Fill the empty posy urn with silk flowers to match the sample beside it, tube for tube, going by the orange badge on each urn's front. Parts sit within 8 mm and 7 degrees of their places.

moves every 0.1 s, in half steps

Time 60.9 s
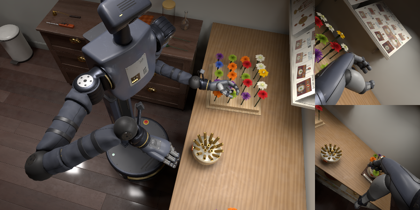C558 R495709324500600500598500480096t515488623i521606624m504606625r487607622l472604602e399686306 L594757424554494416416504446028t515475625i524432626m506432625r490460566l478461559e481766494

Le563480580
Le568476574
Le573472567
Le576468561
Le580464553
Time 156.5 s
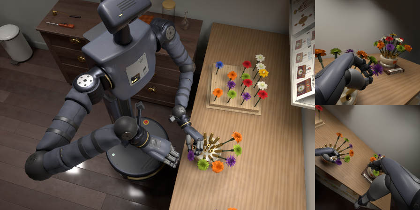C558 R495709324500600500598500480096t515488623i521606624m504606625r487607622l472604602e399686306 L536778349493559420417542538005t515464624i523443625m506444625r490457556l478459551e536762476

Lt500503500i500497500m500497500
Lt500503500i500496500m500496500
Lt500506500i500493500m500493500r500501501l500501501
Li500495500m500494500r500501502l501502503
Lr500502506l500502505
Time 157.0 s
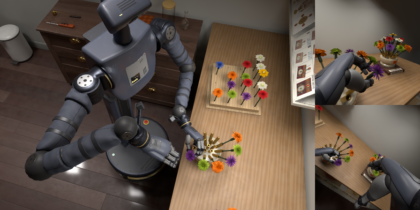C558 R495709324500600500598500480096t515488623i521606624m504606625r487607622l472604602e399686306 L536778349493559420417542538018t514470624i523436625m506437625r490458557l479460552e536762476

Lm500498500r500501504
Lr500501507l500500502
L500498504t501504500i500496500m500496500r500501505l500499503
L503496512r500502503
L507492525r500500502
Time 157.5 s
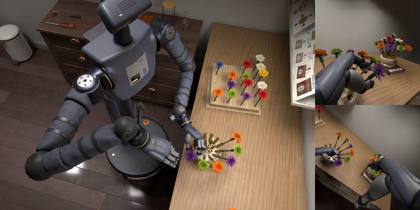C558 R495709324500600500598500480096t515488623i521606624m504606625r487607622l472604602e399686306 L536777351493559420417542538026t515474624i523432625m506432625r490460565l478460558e537762477

L510482539t500502500r500500501l501500501
L512472552
L517470560498498502500l500501501
L531470566496496504500l500501501
L552474574489492507500
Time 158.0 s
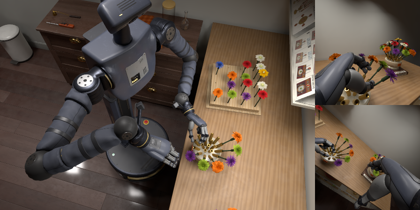C558 R495709324500600500598500480096t515488623i521606624m504606625r487607622l472604602e399686306 L542770366494557418416541535028t515475624i523432625m506432625r490460566l478461559e541757491

L571478583485486508500
L585482586483482512500
L593484587481480512500
L595486587481478512500
L593488589481476510500
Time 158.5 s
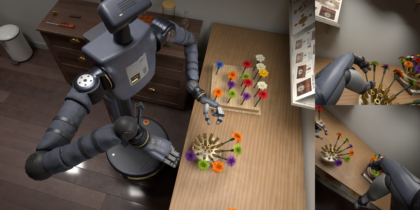C558 R495709324500600500598500480096t515488623i521606624m504606625r487607622l472604602e399686306 L563765387502544410408537516028t515475624i523432625m506432625r490460566l478461559e541745513

L588486593483474508500e479462562
L584486596483474506500
L581484598483472506500
L579486600483472504500
L579488602486472502500
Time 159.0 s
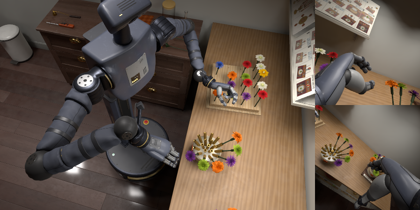C558 R495709324500600500598500480096t515488623i521606624m504606625r487607622l472604602e399686306 L586760413522530407406532489028t515475624i523432625m506432625r490460566l478461559e537733528

L577490603486472502500
L575490605484472502500
L572492607484472500500
L570494611486474498500e493460523
L568494612488474499500
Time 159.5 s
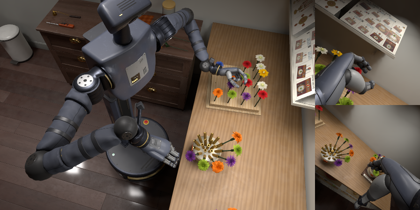C558 R495709324500600500598500480096t515488623i521606624m504606625r487607622l472604602e399686306 L607757441543519411411528463028t515475624i523432625m506432625r490460566l478461559e535721537

L566494612488476499500
L563496616488476499500
L559498617488476499500e482482516
L555500617490478501500
L553502617490480501500
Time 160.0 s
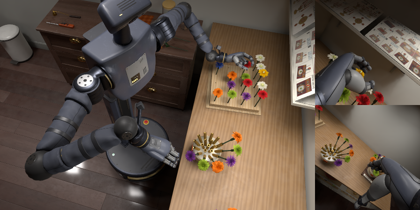C558 R495709324500600500598500480096t515488623i521606624m504606625r487607622l472604602e399686306 L624756472559510420421524444028t515475624i523432625m506432625r490460566l478461559e531714541

L551510619492480503500e489494507
L549520618491480505500e498496502
L547532614493482507500e504504496
L542550609493482509500e507516491
L537564599493482511500e512528485
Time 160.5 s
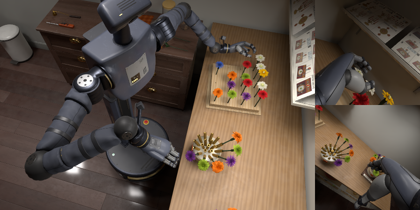C558 R495709324500600500598500480096t515488623i521606624m504606625r487607622l472604602e399686306 L638764506572508431431514429028t515475624i523432625m506432625r490460566l478461559e530715541

L529578582494484513500
L521584561496488516500
L514578540498490514500
L508564521499492510500
L503544510499494506500
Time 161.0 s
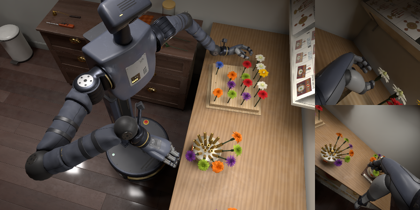C558 R495709324500600500598500480096t515488623i521606624m504606625r487607622l472604602e399686306 L642784518577513438437505423028t515475624i523432625m506432625r490460566l478461559e533727535

L502526504500496504500
L500512502
hold
hold
L513498493
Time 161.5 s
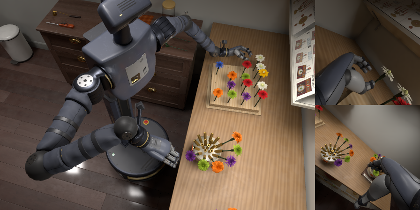C558 R495709324500600500598500480096t515488623i521606624m504606625r487607622l472604602e399686306 L642786519578514439438504422028t515475624i523432625m506432625r490460566l478461559e533729533

L526496485502500500500
L537496474
L542498469
L540500468
L535500472
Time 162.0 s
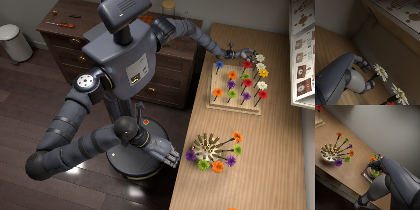C558 R495709324500600500598500480096t515488623i521606624m504606625r487607622l472604602e399686306 L652786512578515439438505422028t515475624i523432625m506432625r490460566l478461559e538734527

L524498481
L515494490
L507496495
hold
hold
Lt500496500i500503500m500504500
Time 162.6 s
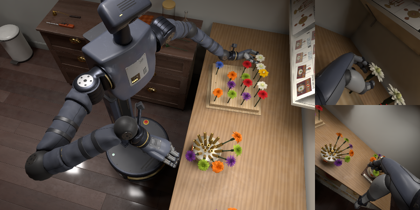C558 R495709324500600500598500480096t515488623i521606624m504606625r487607622l472604602e399686306 L655785509578515439438504422028t515475624i523432625m506432625r490460566l478461559e540735524

Lt500495500i500504500m500505500
Lt500495500
Lt500496500i500504500m500505500
Lt500496500i500504500m500505500
Lt500496500i500504500m500505500
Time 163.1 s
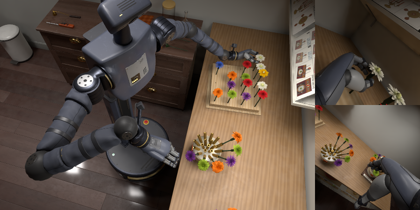C558 R495709324500600500598500480096t515488623i521606624m504606625r487607622l472604602e399686306 L655785509578515439438504422015t515468624i523437625m506439625r490460566l478461559e540735524

Lt500496500i500504500m500505500
Lt500496500i500504500m500505500
Lt499500500i500504500m500501500
Li500505500m500499499
Lt500495499i500501500m500503499
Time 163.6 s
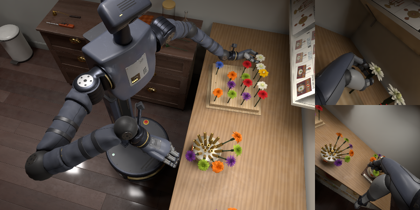C558 R495709324500600500598500480096t515488623i521606624m504606625r487607622l472604602e399686306 L655785509578515439438504422010t515467625i524442626m506443626r490460566l478461559e540735524

Lt501489497i499501499m500505498r500500498l501500499
Lt501485496i499503498m499507498r500500497l501500497
Li499505498
Lt501488496i499506498m499507497r500500497l501500497
Lr500500497l501499498
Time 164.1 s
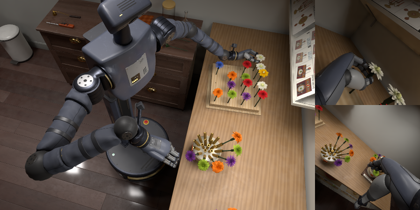C558 R495709324500600500598500480096t515488623i521606624m504606625r487607622l472604602e399686306 L655785509578515439438504422007t515464624i523442625m506443626r490460563l479461556e540735524

Ll500499498
Lr500500497l500500498
Ll500500498
L500498500r500499497l500499498
L500490500e501486508
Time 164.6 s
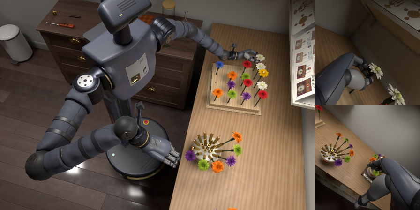C558 R495709324500600500598500480096t515488623i521606624m504606625r487607622l472604602e399686306 L655785509578515439438504422006t515464624i523442625m506444625r490460559l479460553e540735525

L500478500
L500460500r499499498l500499499
L500444500
L496426502500500498500
L488416501498500496500r500498499
